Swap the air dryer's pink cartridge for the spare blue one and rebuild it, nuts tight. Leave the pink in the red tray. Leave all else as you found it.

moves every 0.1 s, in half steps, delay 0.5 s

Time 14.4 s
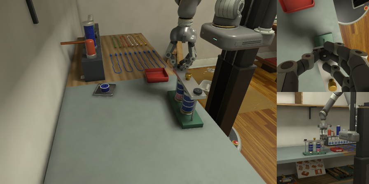C534 R551587441500600500599500487025t500479675i530510675m500528679r470510675e598446488

R506502500500516500500t500499500i500502500m500501500r500502500
R504502501500530500500t500498499i500504500m500503500r500504500
R504502501502560499500t500497499i500505500m500504500r500505500
R502502501501590498500t500495499i500510501m500506499r500510501
R502500501500602500500t500490499i500516502m500507499r500516502
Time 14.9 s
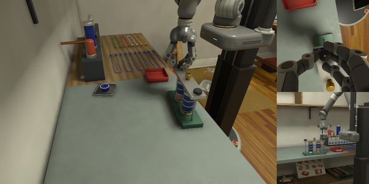C534 R551587441500600500599500489025t500479676i530509675m500528679r470509675e598446488

R501500502500604500500t500490500i500514503m500503500r500514503
R501500502500604500500t500494500i500510502m500498500r500510502e517500485
R501500502500604500500i500505501m500496500r500505501
R502500499500604500500t500500501
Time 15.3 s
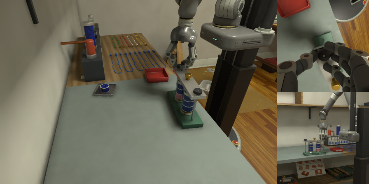C534 R551588440500600500593500464032t500475676i530513675m500530679r470513675e599446488

R500500500500604500500t500501500i500502500
R500500500500602500500r500501500
R502500499500602500500
R502500501500604500500
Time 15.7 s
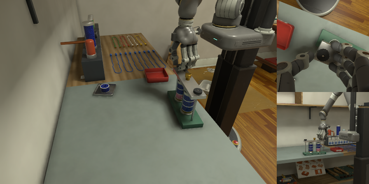C534 R551588441500600500540500408045t500466675i530528678m500535678r470528678e601446485

R500500500500604500500
R500500500500602500500e516502481
R500500500500604500500
R502500499500606500500
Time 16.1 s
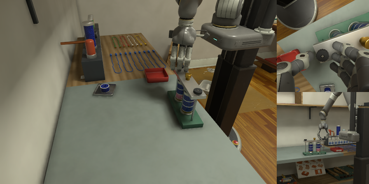C534 R552588441500600500462500407042t500466676i530531678m500532678r470531678e604446483

R500500500500608500500
R498500499500608500500
R499500498500608500500
R500500500500608500500e524508475
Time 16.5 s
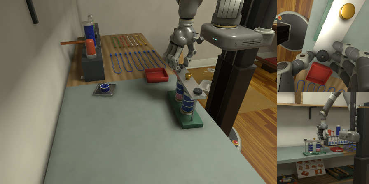C534 R552588441500600500407500462042t500466676i530532678m500532678r470531678e607446479

R500500500500608500500
R499500498500612500500
R498500501502614499500
R500500500502614499500
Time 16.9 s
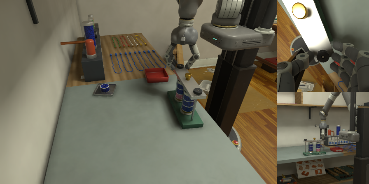C534 R552588440500600500410500543042t500466676i530532678m500532678r470531678e610447476

R500500500501612502500
R500500500501612502500
R499500502500614500500
R498502501500614500500e543536445
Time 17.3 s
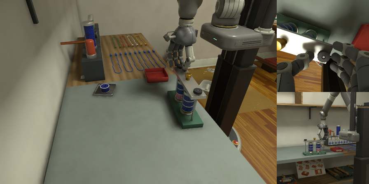C534 R552588440500600500472501596042t500466676i530532678m500532678r470531678e615449470

R500502500500586500500
R500500500500540500500
hold
hold
